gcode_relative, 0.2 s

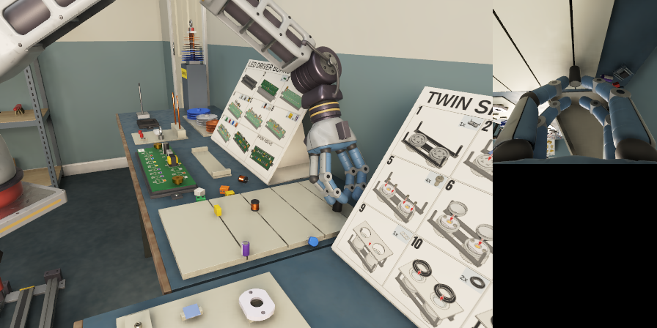R 546 -674 52, -34 -33 -88, 68 -73 1, 16, tips 19 -15 147, 18 17 147, -18 14 146, -18 -14 147. Base. Camera -45 -692 339, 87 32 -37, 35 -94 0

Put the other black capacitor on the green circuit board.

G91 G1 X0.0 Y0.0 Z0.0 A0.0 B0.0 C0.0 S0.0
M100 (thumb) 0.0 10.3 -4.6
M100 (index) 0.0 -15.0 -6.5
M100 (middle) 0.0 -14.5 -6.8
M100 (ring) 0.0 14.6 -6.8
